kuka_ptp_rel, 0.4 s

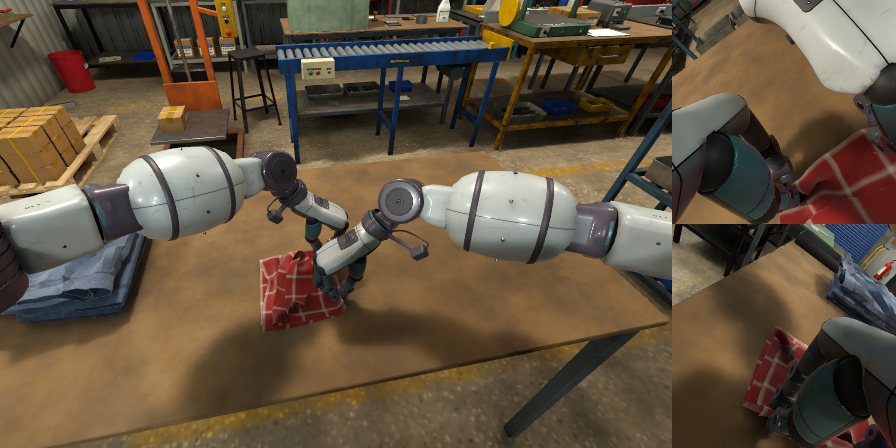R joints 93 52 -82 105 103 -51 -50, 639 -103 27, 1 8 -100, 0 100 8, 0, tips 23 44 154, 30 62 155, 10 61 154. L joints 106 20 -95 76 104 -52 -43, 764 -104 25, -1 5 -100, 0 100 5, 0, tips 23 -46 154, 30 -66 156, 4 -59 154. Torso joints 436. Base. Head -12 41. Camera 219 -17 598, 74 -15 -66, -20 -98 0

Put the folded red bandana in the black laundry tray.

R: PTP_REL {A1 1.48, A2 -0.14, A3 0.21, A4 1.02, A5 -1.08, A6 -1.39, A7 2.98}
L: PTP_REL {A1 0.63, A2 0.74, A3 0.93, A4 1.00, A5 0.16, A6 -0.71, A7 0.39}
L: SET_thumb({thumb_x 0.4, thumb_y -1.4, thumb_z -0.5})
L: SET_index({index_x 0.2, index_y 0.9, index_z -0.3})
